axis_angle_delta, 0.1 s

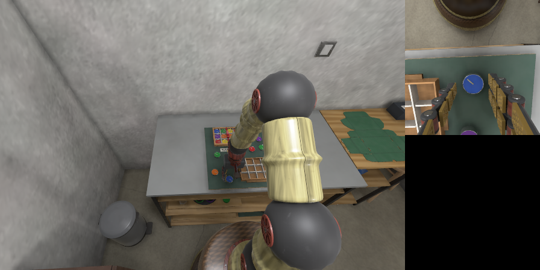R 425 -115 59, -1 0 -100, 27 96 0, 52. Base. Camera 49 166 943, 60 -20 -77, -31 -95 0

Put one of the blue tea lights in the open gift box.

position: 0.1 -0.1 0.0; rotation: 0.93 -0.37 -0.04 0.4
base: 0.0 0.0 0.0
